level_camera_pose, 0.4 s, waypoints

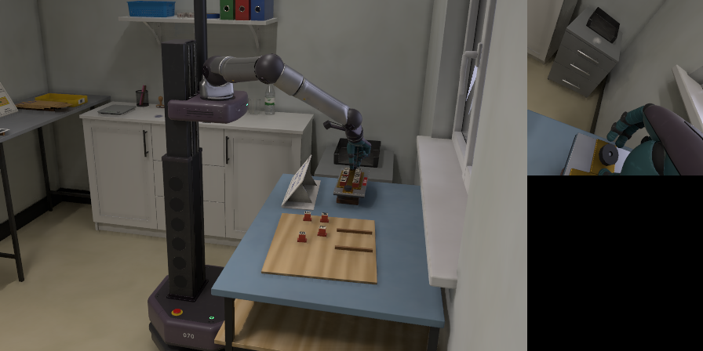R 358 669 1990, 1 100 -1, 46 0 89, 35, tips 15 22 124, 24 72 126, 6 71 125, -10 40 66, -21 39 60. Base. Camera 750, 0 34 94, 100 -1 0
R590667747501600499546500589035t500500500i500500500m500500500r500500500l500500500 B500500500

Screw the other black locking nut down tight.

R590668748501600500447501585035i500499499l501500499
